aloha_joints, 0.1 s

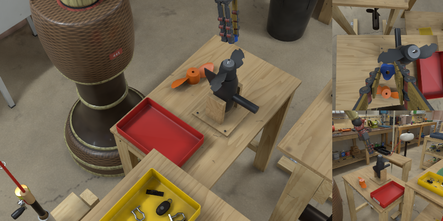R joints -29 8 31 98 -28 33 -136, 575 223 300, 32 -12 -94, 11 -98 16, 31. Torso joints 277. Camera 1144 -529 1162, -46 37 -81, 67 74 -4
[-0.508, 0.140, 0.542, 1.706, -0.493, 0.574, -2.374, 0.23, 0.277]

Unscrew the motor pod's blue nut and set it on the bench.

[-0.621, 0.145, 0.596, 1.750, -0.779, 0.489, -2.017, 0.01, 0.276]
